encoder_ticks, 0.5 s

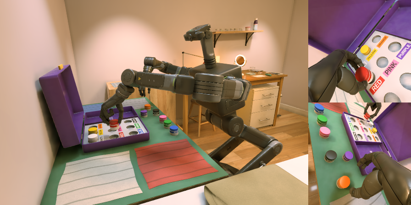R joints 127 80 -91 130 103 -67 7, 411 -243 124, 0 0 -100, 71 70 0, 61, tips 15 9 124, 24 85 125, 6 85 125, -10 40 67, -22 39 60. L joints 120 33 -98 82 84 -60 33, 666 120 112, -1 0 -100, -94 35 0, 34, tips 15 -21 124, 24 -70 125, 6 -69 125, -10 -43 56, -22 -42 51. Torso joints 131. Base. Camera 711 907 440, -28 -91 -31, -95 31 -4
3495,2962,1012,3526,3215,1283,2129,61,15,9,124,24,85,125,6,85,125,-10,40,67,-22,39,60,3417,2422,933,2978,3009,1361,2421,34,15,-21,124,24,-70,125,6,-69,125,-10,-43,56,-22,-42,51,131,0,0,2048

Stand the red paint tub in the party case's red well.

3498,2963,1014,3527,3217,1281,2129,62,15,9,124,24,85,125,6,85,125,-10,40,67,-21,39,59,3393,2422,907,2974,2988,1404,2426,20,16,-38,120,23,-62,123,6,-61,122,-10,-43,56,-21,-42,51,130,0,0,2048
